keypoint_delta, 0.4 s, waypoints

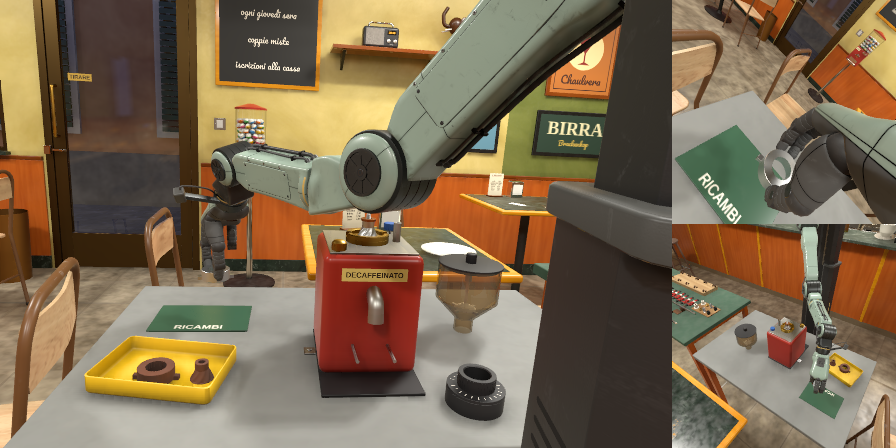R -241 301 915, 0 100 0, -39 0 92, 50, tips 19 22 149, 31 91 150, 8 92 150, -13 52 68. Camera 418, 1 21 98, 100 -5 0

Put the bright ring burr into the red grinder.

R499397500496501512507501487t501519497i499490499m500491498r500500500
